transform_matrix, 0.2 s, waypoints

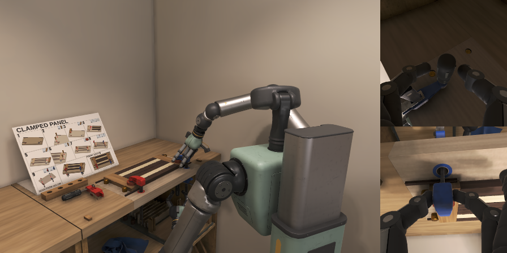R 548 136 915, 36 21 -91, -51 86 0, 18, tips 0 -20 144, 23 78 146, 0 16 145, -23 89 140. L 592 170 701, 77 -31 56, 37 93 0, 36, tips 0 28 145, 23 -100 131, 0 -25 146, -23 -96 134. Base. Camera -655 650 1413, 89 -39 -24, -40 -92 1
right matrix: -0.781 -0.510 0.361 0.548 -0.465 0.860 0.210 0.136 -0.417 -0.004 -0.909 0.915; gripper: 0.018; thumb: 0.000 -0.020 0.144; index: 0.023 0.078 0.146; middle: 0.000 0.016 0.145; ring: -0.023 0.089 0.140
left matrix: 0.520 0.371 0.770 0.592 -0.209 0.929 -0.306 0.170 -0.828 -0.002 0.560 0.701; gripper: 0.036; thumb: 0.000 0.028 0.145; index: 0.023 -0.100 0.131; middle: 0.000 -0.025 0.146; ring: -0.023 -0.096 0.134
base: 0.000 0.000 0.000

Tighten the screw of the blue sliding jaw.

right matrix: -0.782 -0.508 0.361 0.549 -0.463 0.861 0.209 0.137 -0.417 -0.004 -0.909 0.913; gripper: 0.004; thumb: 0.000 0.004 0.132; index: 0.023 0.078 0.145; middle: 0.000 -0.018 0.127; ring: -0.023 0.090 0.140
left matrix: 0.406 0.685 0.604 0.594 -0.386 0.728 -0.566 0.173 -0.828 -0.003 0.560 0.700; gripper: 0.035; thumb: 0.000 0.027 0.145; index: 0.023 -0.102 0.129; ring: -0.023 -0.102 0.129
